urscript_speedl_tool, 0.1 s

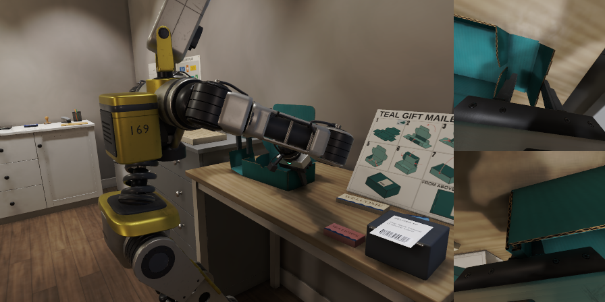R 257 367 1049, 37 88 31, -63 -1 78, 9. L 64 300 1281, 3 100 -3, -63 4 78, 49. Base. Camera 386, -1 23 97, 100 4 0

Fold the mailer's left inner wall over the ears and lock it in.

speedl(in_tool([0.000, 0.000, 0.000, 0.00, 0.00, 0.00]), a=5) # right
rq_move(245) # right
speedl(in_tool([-0.020, 0.194, 0.001, 0.04, 0.03, 0.00]), a=5) # left
rq_move(167) # left
set_base([0.000, 0.000, 0.00])
